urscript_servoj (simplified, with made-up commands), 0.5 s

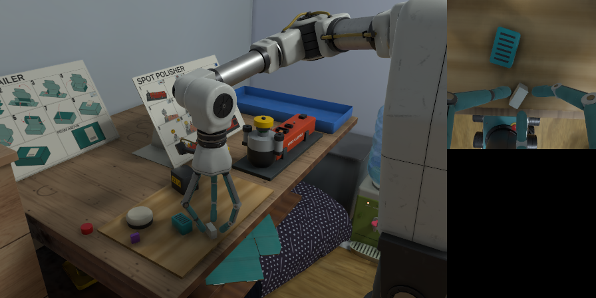R joints 82 36 -100 110 -104 78 12, 409 -62 784, 0 0 -100, -44 -90 0, 35, tips 0 -24 199, 21 12 199, -20 12 199. Torso joints 335. Base. Camera -3 468 1297, 53 -73 -44, -81 -59 0
servoj([1.4387, 0.6288, -1.7474, 1.9222, -1.8131, 1.3630, 0.2144])
rq_move(204)
set_thumb([0.000, -0.024, 0.199])
set_index([0.021, 0.012, 0.199])
set_middle([-0.020, 0.012, 0.199])
set_torso([0.335])
set_base([0.000, 0.000, 0.0000])

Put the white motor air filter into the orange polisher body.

servoj([1.4289, 0.6263, -1.7516, 1.9159, -1.8248, 1.3542, 0.2140])
rq_move(215)
set_thumb([0.000, -0.019, 0.199])
set_index([0.017, 0.010, 0.199])
set_middle([-0.016, 0.010, 0.199])
set_base([0.000, 0.000, 0.0001])
